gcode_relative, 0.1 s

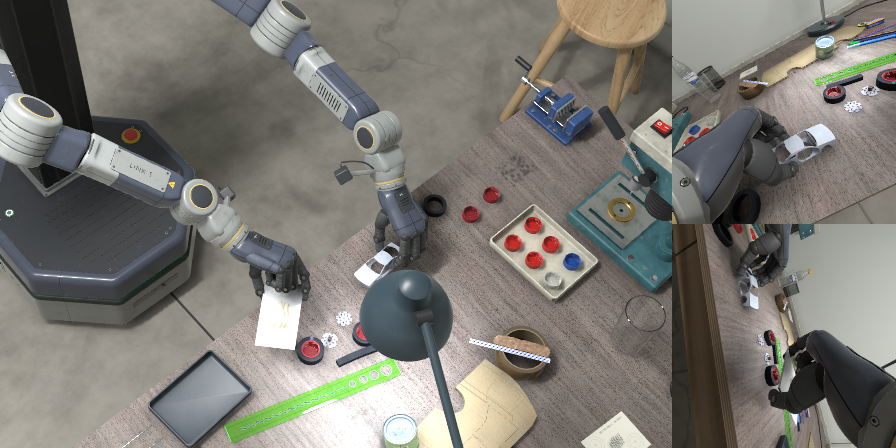R 744 -27 69, 54 -18 -82, 66 70 28, 34, tips 15 16 124, 15 83 125, 6 46 63, -10 42 56, -22 42 51. L 791 195 29, 12 -27 -96, -99 4 -14, 31, tips 15 -21 125, 20 -67 125, 4 -67 125, -12 -65 121, -28 -63 109. Camera 1380 -635 1747, -35 39 -85, 67 74 7

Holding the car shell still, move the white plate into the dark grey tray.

T1 G91 G1 X4.2 Y-16.4 Z0.3 A0.2 B1.7 C-3.6 S18.4
T2 G91 G1 X0.0 Y0.0 Z0.0 A0.0 B0.0 C0.0 S15.5
